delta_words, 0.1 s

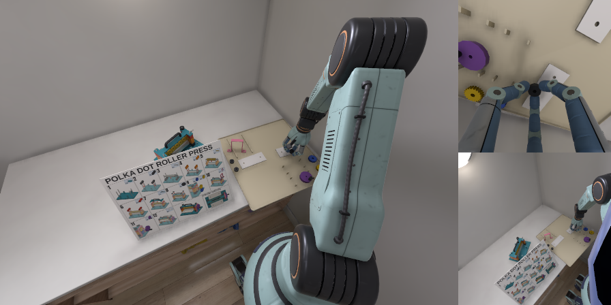R 300 675 497, 0 100 0, -29 0 96, 19, tips 0 -18 148, 16 8 147, -14 8 148. Base. Head -26 54. Camera 732, 0 81 58, 100 0 0

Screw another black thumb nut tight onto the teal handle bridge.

R left 50 up 27 away 9 ccw 20 close 15t500503499i491497496m506498498 B500500500
